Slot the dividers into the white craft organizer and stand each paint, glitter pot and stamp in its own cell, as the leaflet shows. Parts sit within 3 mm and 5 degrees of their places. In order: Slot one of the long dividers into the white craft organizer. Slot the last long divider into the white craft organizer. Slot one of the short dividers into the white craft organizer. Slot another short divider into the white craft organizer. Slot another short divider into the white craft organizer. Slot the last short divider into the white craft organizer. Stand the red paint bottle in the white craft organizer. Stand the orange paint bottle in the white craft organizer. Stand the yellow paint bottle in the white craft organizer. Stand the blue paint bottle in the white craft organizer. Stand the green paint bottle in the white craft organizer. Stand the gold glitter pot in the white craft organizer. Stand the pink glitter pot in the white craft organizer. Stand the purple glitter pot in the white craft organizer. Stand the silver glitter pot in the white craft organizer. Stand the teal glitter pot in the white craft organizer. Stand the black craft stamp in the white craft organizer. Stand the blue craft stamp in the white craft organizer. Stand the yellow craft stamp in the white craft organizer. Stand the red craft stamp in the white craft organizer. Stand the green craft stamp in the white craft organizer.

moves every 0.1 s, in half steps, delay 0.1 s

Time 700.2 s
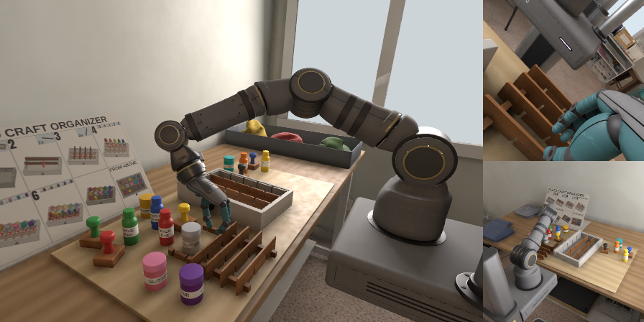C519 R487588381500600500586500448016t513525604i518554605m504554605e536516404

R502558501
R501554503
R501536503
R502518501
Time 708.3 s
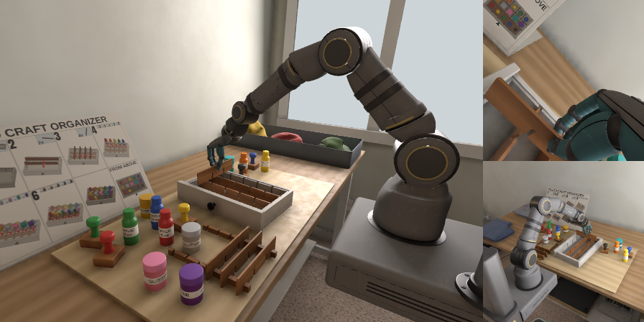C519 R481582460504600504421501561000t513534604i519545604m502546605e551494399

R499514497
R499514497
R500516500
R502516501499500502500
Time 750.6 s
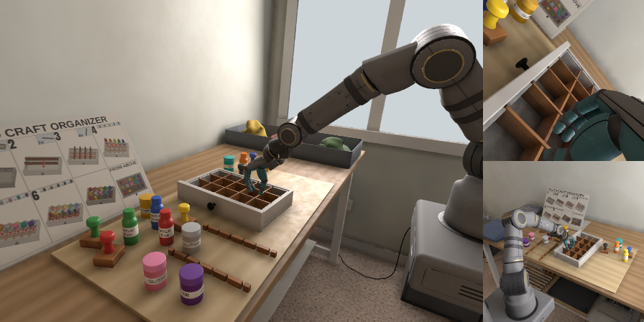C519 R511586428506600506422501563024t512521604i518558605m503558605e584496374

R442462380494504506500
R440466379494504506500e502522421
R441468382494504506500i500501500
R444470385494504506500
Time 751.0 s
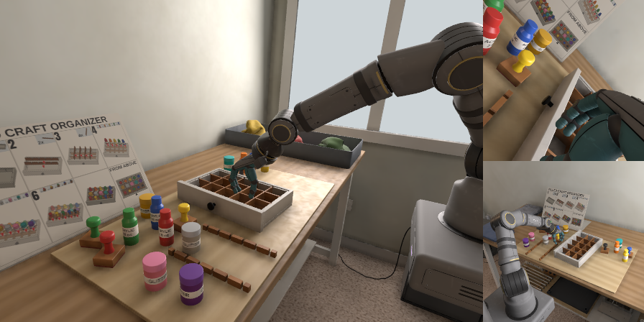C519 R502580409503600503424500565036t512515604i518563605m504563605e585498362

R454474405t501500500
R465480426495502504500
R480488457
R491494479
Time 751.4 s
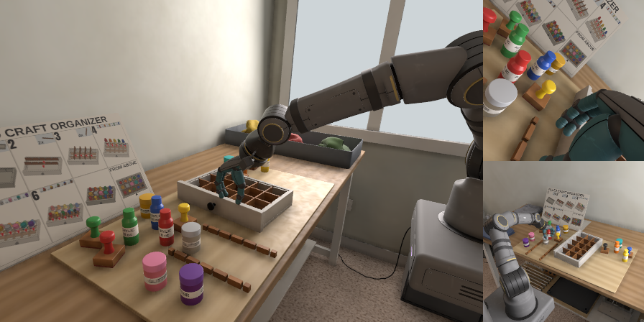C519 R494576394500600501425500566036t513515604i518564605m504564605e585502353

hold
R500498500500500500500
hold
hold
B503502500
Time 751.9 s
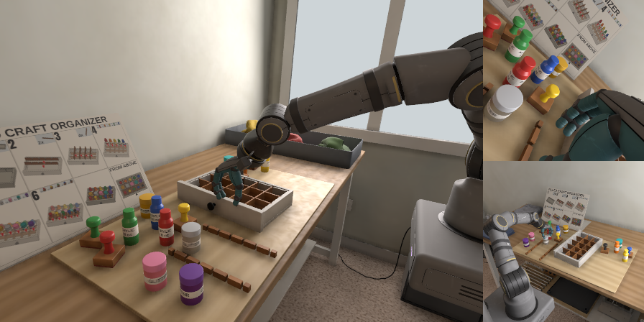C519 R493576392500600500425500566036t513515604i518564605m504564605e585502352

B512509500
B525517500
B537525500
R495504502 B544530501
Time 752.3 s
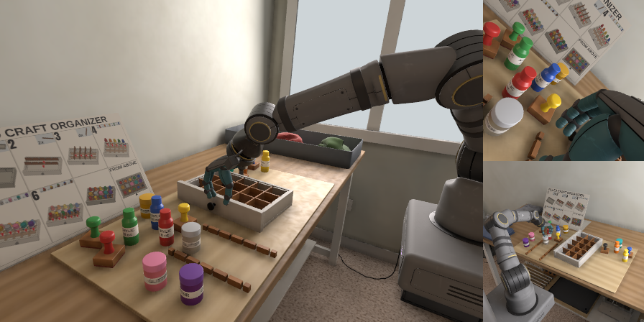C519 R485575392500600500425500566036t513515604i518564605m504564605e578502352

B545532501
B542530500
B536525500
B525517500
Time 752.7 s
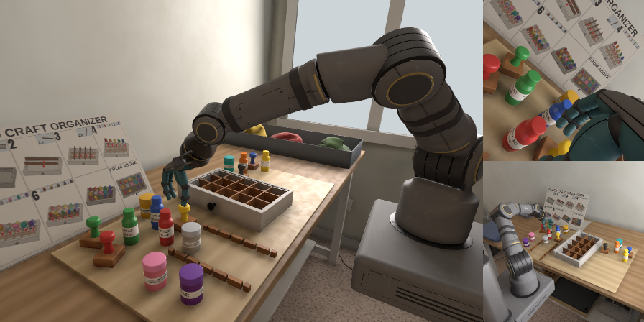C519 R462576390500600500425500566036t513515604i518564605m504564605e556502350

B511508500
hold
hold
hold
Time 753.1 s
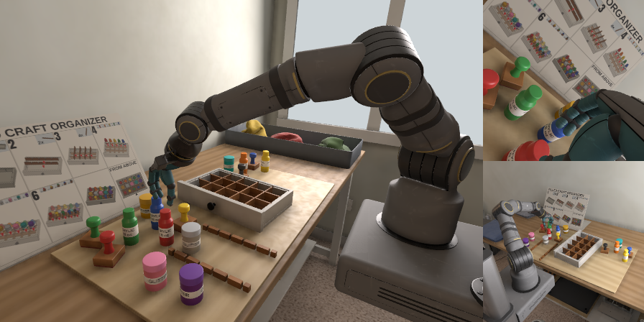C519 R457576389500600500425500566036t513515604i518564605m504564605e548502350

hold
hold
hold
R502522505
R501546507
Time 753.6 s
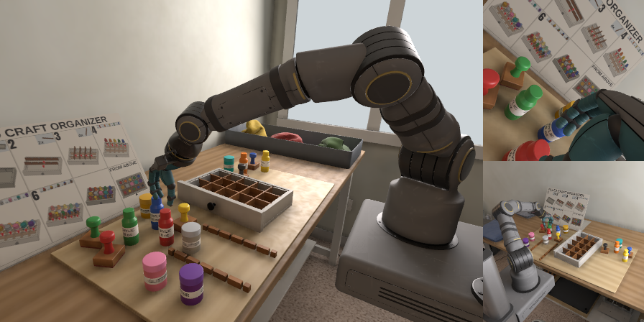C519 R457576389500600500425500566036t513515604i518564605m504564605e548502350

R502558508
R502554505
R501536503
R501520503
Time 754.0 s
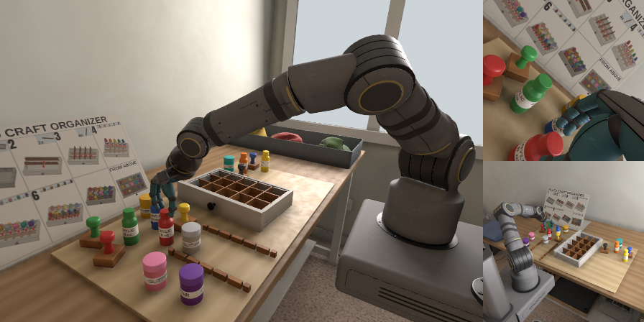C519 R457584390500600500425500566036t513515604i518564605m504564605e546505350

hold
hold
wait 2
Rt500506500i500495500m500495500
Rt500511500i500489500m500489500
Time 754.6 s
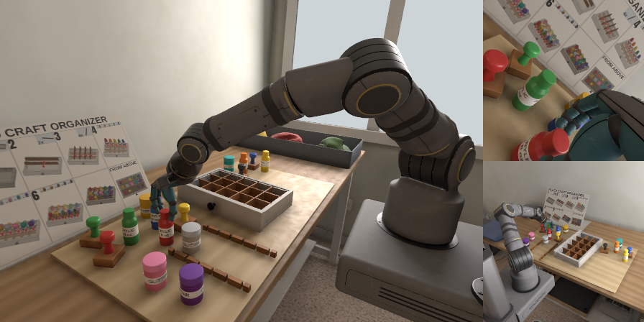C519 R457586390500600500425500566036t513515604i518564605m504564605e545506350

Rt500503500i500498500m500499500
Rt500509498i500495498m500498499
Rt501515495i500491497m500496498
Rt502519494i500488497m500493498
